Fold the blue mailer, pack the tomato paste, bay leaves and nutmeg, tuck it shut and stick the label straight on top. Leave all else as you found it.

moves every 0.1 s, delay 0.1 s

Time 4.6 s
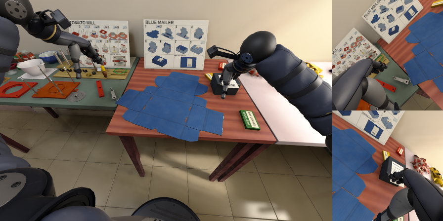C547 R563579354500600500528500596096t515488623i521606624m504606625r487607622l472604602e610564280 L430558357500600500473500404096t515512623i521394624m504394625r487393622l472396602e379561290

hold
R500497500 L500497500
R500491500e500491500 L500491500e500491500
R500483500e500483500 L500484500e499482499
R500477499e500479500 L500477499e501481502
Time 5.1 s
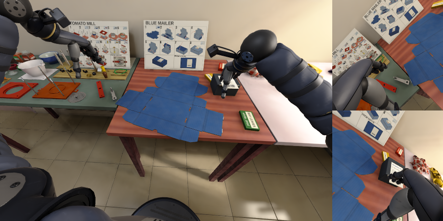C547 R563578354500600500528500596096t515488623i521606624m504606625r487607622l472604602e610564280 L430558357500600500473500404096t515512623i521394624m504394625r487393622l472396602e380562290

R500476499e499479501 L500475499e503482504
R500477500e500478500 L501476500e502479503
R501480500e500479500 L500479500e500478500
R501480500e500480500 L500480500e499479499
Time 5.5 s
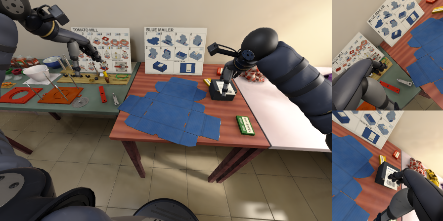C547 R563577354500600500528500596096t515488623i521606624m504606625r487607622l472604602e610564280 L430556357500600500472500404096t515512623i521394624m504394625r487393622l472396602e380562291

R500481500e500481500 L500482500e499481499
R500483500e500483500 L500484500e499483498
R500489500e501486499 L500489500e497482494
hold
